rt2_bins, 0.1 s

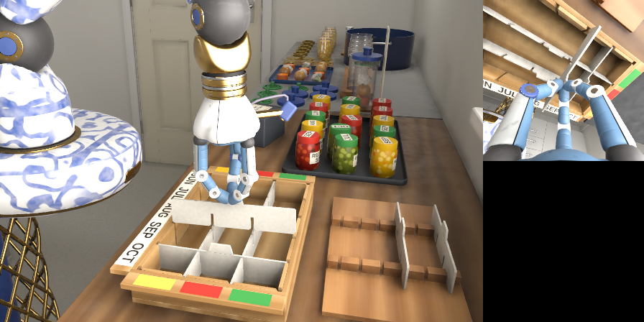R 446 -91 111, 4 1 -100, -1 -100 -1, 0, tips 0 -9 146, 5 4 145, -6 4 145. Base. Camera 611 -691 427, -22 89 -39, 97 24 0

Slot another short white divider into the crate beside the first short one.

0 128 128 128 128 128 128 255 128 128 128 128 128 128 128 128 128 128 128 128
